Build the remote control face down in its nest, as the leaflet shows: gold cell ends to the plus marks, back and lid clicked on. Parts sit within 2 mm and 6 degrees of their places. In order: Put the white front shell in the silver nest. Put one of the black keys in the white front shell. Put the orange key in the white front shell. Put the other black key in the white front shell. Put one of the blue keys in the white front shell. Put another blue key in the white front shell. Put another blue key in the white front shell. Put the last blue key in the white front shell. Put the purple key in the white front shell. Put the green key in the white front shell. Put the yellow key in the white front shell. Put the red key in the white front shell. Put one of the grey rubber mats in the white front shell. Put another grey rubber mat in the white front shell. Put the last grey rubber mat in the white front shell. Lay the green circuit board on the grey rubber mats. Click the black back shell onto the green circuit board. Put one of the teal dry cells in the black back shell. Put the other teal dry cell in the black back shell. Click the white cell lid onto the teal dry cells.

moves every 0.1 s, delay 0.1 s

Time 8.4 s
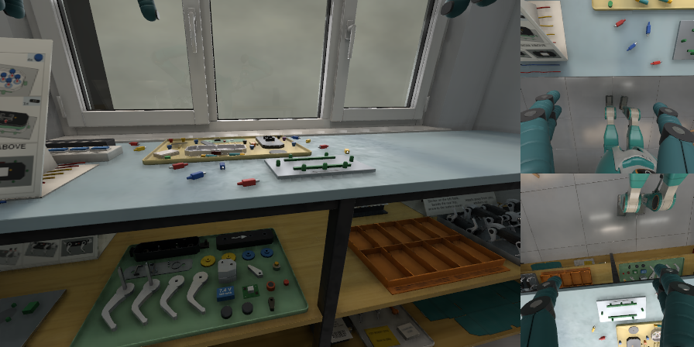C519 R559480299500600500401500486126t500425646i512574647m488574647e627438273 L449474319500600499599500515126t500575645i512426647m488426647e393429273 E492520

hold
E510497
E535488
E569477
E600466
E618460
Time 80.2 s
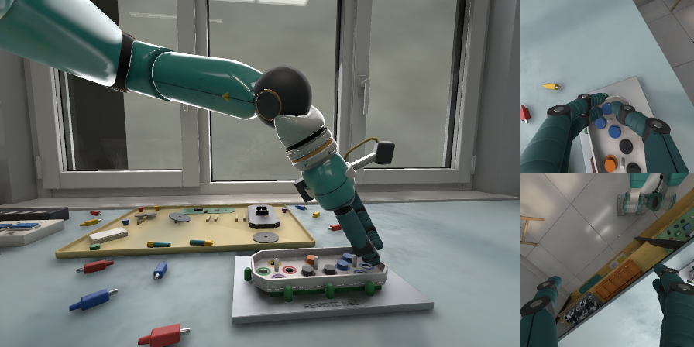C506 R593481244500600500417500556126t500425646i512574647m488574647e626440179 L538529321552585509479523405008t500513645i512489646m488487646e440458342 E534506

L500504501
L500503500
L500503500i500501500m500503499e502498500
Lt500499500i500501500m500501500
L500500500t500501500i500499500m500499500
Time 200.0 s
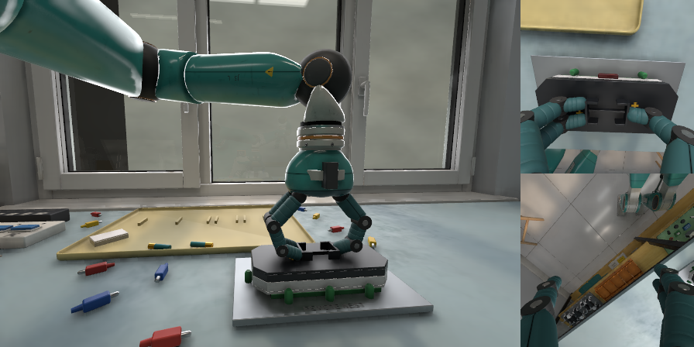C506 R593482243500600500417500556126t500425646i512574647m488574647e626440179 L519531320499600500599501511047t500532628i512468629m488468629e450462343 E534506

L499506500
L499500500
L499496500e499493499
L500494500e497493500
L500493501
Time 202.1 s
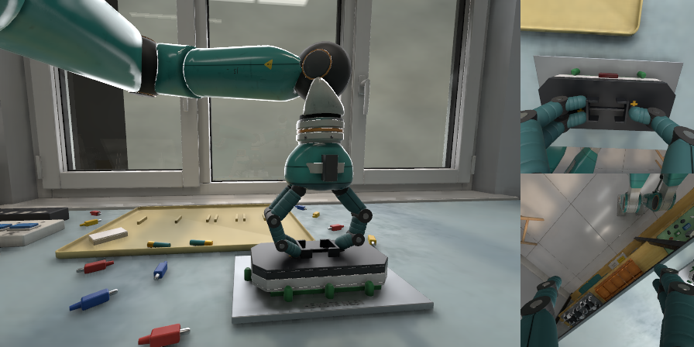C506 R593481244500600500417500556126t500425646i512574647m488574647e626440179 L519529320499600500599501511052t500536631i512467634m488466634e449459343 E534506

L499501500t500501501i500494506m500495505
L499500500i500493505m500494504
L499499500t500500501m500494503
L498499500i500493502m500495502
hold
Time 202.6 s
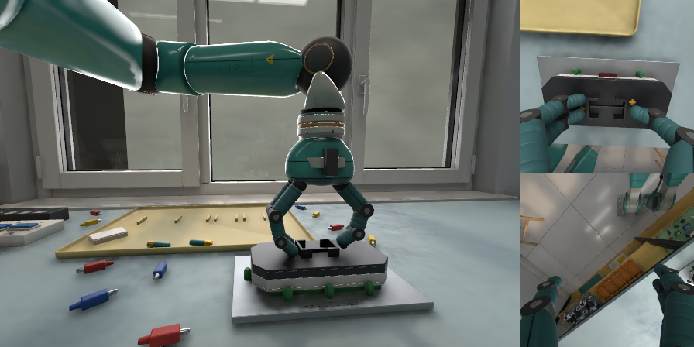C506 R593481244500600500417500556126t500425646i512574647m488574647e626440179 L519527320499600500599501511058t500538633i512463639m488461639e450459343 E534506

Li500496500m500500499
Lm500501498
L500499500i500499499m500502498
L500491500m500503497
L499482501500502500500t500498499i500505495m500505495
L490479503500508499500t500489496i500514492m500512493
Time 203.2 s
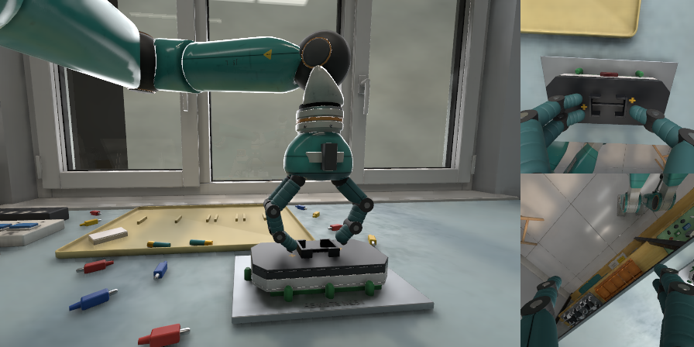C506 R593481244500600500417500556126t500425646i512574647m488574647e626440179 L519523320499600499600501509058t500537633i512461638m488464636e448457343 E534506

L480481506500516499500i500514493m500512495
L472486509500524498500i500512496m500510497
L468491514500530498500i500508498m500506499
L464496520500532498500t500498500i500506500m500506500e452493487
L461499525500533498500t500497500i500505500m500505500e451490482
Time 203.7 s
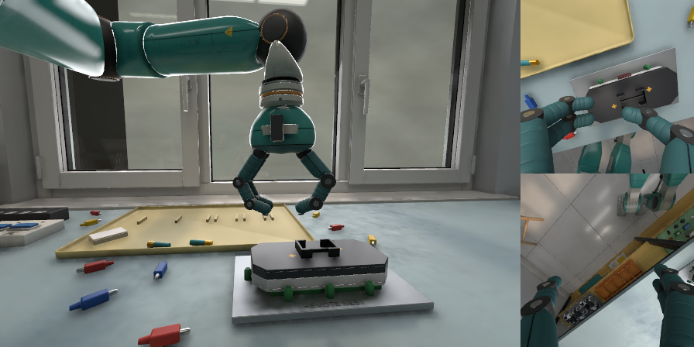C506 R593481244500600500417500556126t500425646i512574647m488574647e626440179 L506517325502600499596498471033t500527629i512477631m488477631e434454340 E534506

L461500525499533498500t500497500i500500499m500500499
L462501520499533498500t500495499i500501499m500500499
L461500514499533498500t500498500i500502500m500502500
L456501508499533499500t500496500
L451501502498533499500t500498499i500503499m500503499
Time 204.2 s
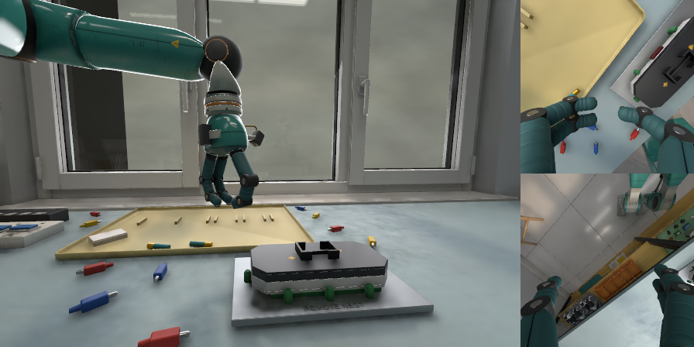C506 R593482243500600500417500556126t500425646i512574647m488574647e626440179 L482518335504600494557493418024t500522629i512481631m488481631e406449325 E534506

L448503498498534499500t500498500i500501500m500501500
L450509497498534500500t500498499i500503499m500502499
L455516499498533500500t500499501i500500501m500500501
L463523503498529500500t500498499i500502499m500502499
L471527505499523500500t500500501i500499501m500499501
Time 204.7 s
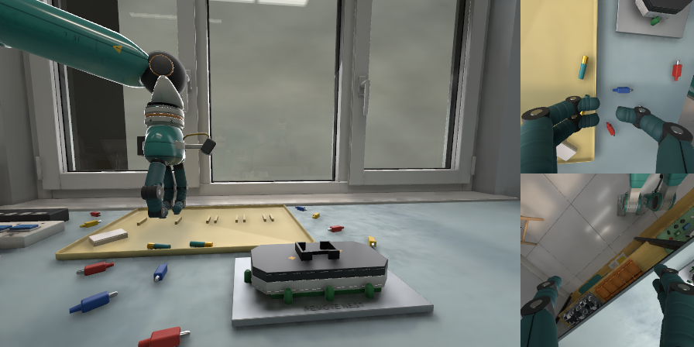C506 R593482244500600500417500556126t500425646i512574647m488574647e626440179 L459523334501599489506489401019t500519629i512483630m488483630e394444311 E534506

L481526504499516501500i500499500
L489520502499510501500
L495511501
hold
hold
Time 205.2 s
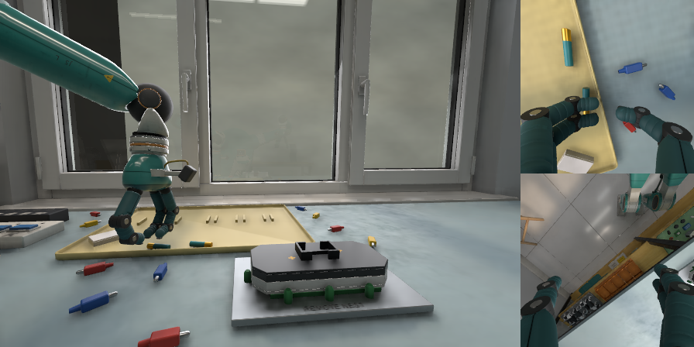C506 R593482243500600500417500556126t500425646i512574647m488574647e626440179 L451533335498599487485487402020t500519630i512482630m488482631e393444309 E534506

hold
L501490501
L500479501
L500468500e492498489
L500464500
L500468500
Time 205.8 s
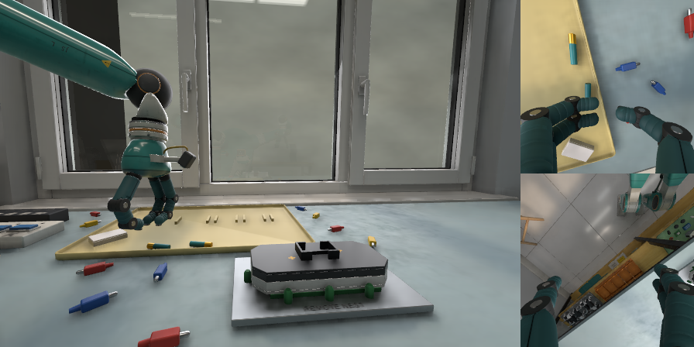C506 R593482243500600500417500556126t500425646i512574647m488574647e626440179 L451525335498599487485487402020t500519630i512482630m488482631e391443307 E534506

L500477500
L500487500
hold
hold
hold
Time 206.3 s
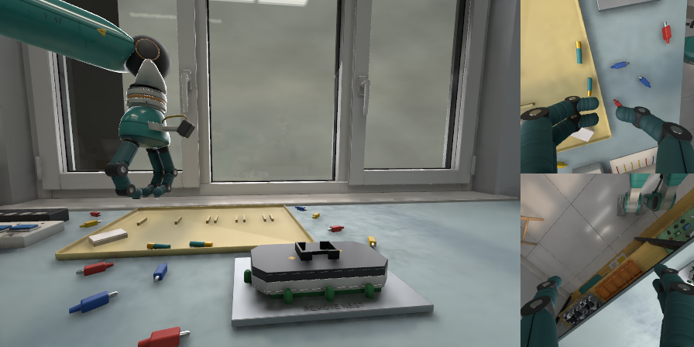C506 R593482244500600500417500556126t500425646i512574647m488574647e626440179 L451514335498599487485487402020t500519630i512482630m488482631e390442304 E534506

hold
L511501504499500500500t500499500m500501500
L522504509498500500500t500497499i500501500m500502499
L531513514496500501500t500499500i500502500m500501500
L535523516496499501500t500498499m500502499
L532533514496499501500t500500501m500501500
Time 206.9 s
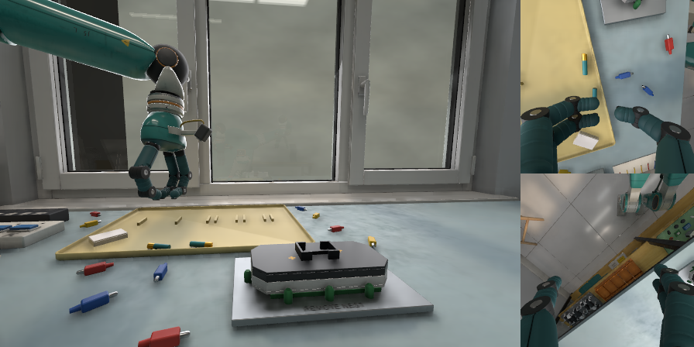C506 R593482244500600500417500556126t500425646i512574647m488574647e626440179 L459516339498599484485483402018t500517629i512482630m488483630e396445314 E534506

L525537511497499500500t500501500
L516533507t500501500
L509524504500500500500m500499500
L504513501
hold
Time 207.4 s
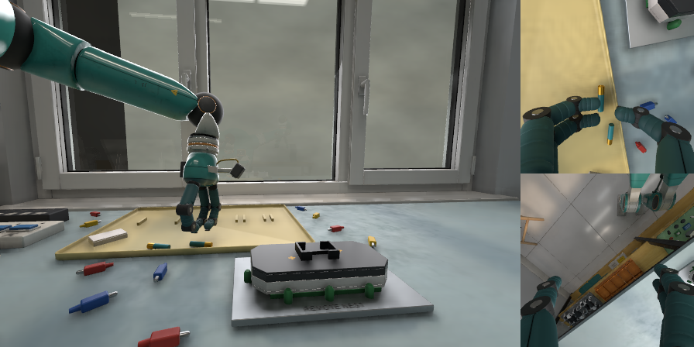C506 R593482243500600500417500556126t500425646i512574647m488574647e626440179 L471533344497598479487478403017t500518629i512484630m488484630e408454327 E534506

L500500500
hold
L500501501
L500506501
L499512501499501499500
L499513501
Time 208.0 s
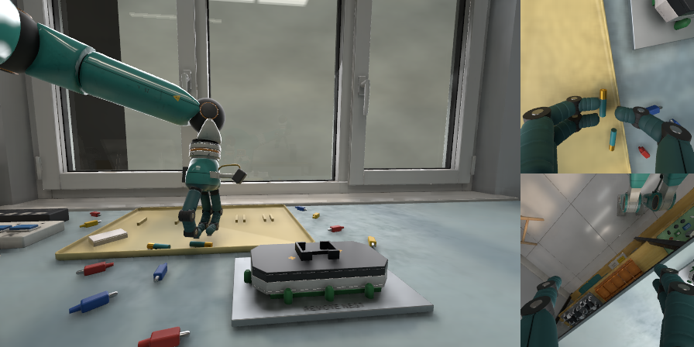C506 R593482244500600500417500556126t500425646i512574647m488574647e626440179 L471535344497598479487479403017t500518629i512484630m488483630e408455328 E534506

L500511500
L501506500
hold
Lt500500501m500500501
Lt500496501i500505500m500504501
hold
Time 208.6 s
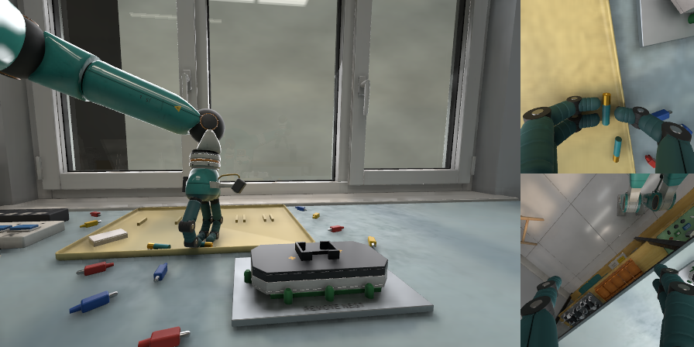C506 R593482244500600500417500556126t500425646i512574647m488574647e626440179 L471539345497598478486478404017t500517629i512484630m488484630e409456329 E534506

Lt500496500m500505500
Lt500496500i500505500m500505500
Li500505500m500505500
Lt500497500i500505500m500505500
Lt500502500i500499500m500505500
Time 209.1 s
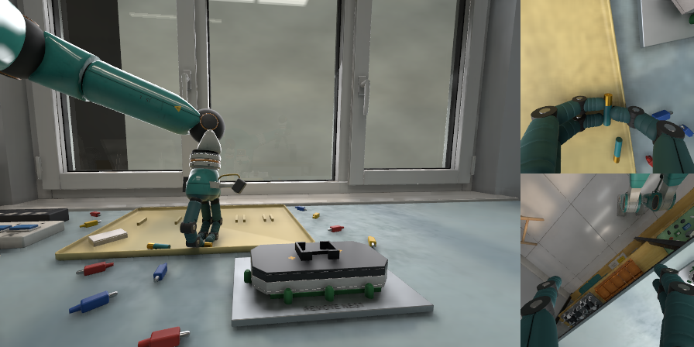C506 R593482243500600500417500556126t500425646i512574647m488574647e626440179 L471539345497598478486478403006t500512630i512490631m488489631e409456328 E534506

Lt500500499i500501499m500500499
Lt500497498i500503499m500501499
Li500503499
hold
hold
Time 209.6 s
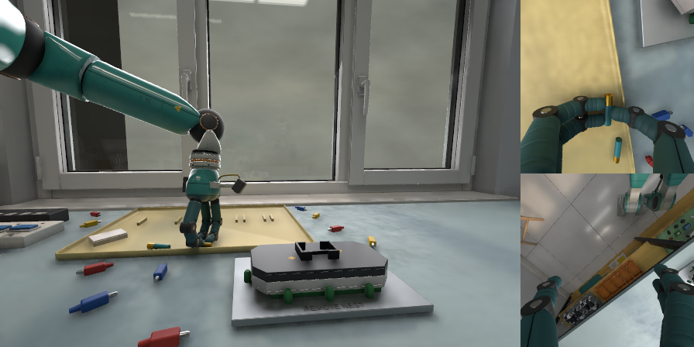C506 R593482243500600500417500556126t500425646i512574647m488574647e626440179 L471539345498598478486478403005t500512629i512491631m488490630e409456328 E534506

L500500501
L501499503
L503499507
L505499510
L506499512
L506499513
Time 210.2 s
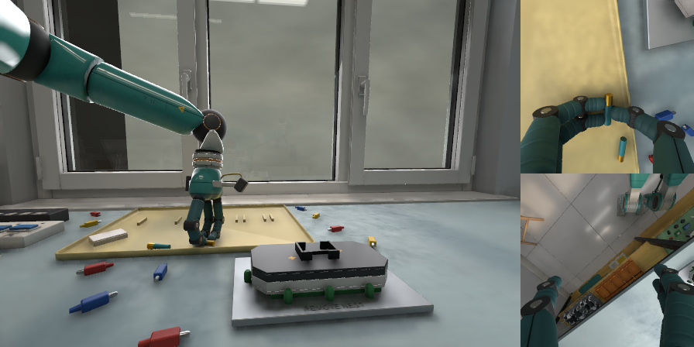C506 R593482244500600500417500556126t500425646i512574647m488574647e626440179 L472539347498598478486478404005t500512629i512491631m488490630e410457330 E534506

L506500513e509499505
L506500512e511499506
L505500511e508503505
L503502508
L502502505t500499500i500501500m500501500
